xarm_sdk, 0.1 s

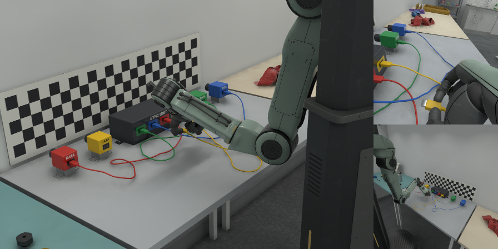R 517 149 59, 42 4 -90, 12 -99 1, 3, tips 23 40 128, 25 70 131, 8 54 76, -14 51 67. Base. Camera -908 787 744, 84 -38 -39, -43 -90 -3
arm.set_servo_cartesian([517.0, 148.7, 58.7, 179.4, -25.2, 6.9])
arm.set_gripper_position(25)
arm.move_thumb(22.7, 39.5, 128.0)
arm.move_index(24.9, 70.2, 131.0)
arm.move_middle(8.2, 53.8, 75.8)
arm.move_ring(-13.5, 51.0, 67.3)
base.move(0.0, 0.0, 0.0)

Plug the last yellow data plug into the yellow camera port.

arm.set_servo_cartesian([505.5, 206.8, 56.5, 179.7, -24.8, 12.5])
arm.set_gripper_position(0)
arm.move_thumb(24.1, 52.6, 122.3)
arm.move_index(26.8, 56.7, 123.3)
arm.move_middle(8.2, 53.1, 76.4)
arm.move_ring(-13.5, 50.7, 67.7)
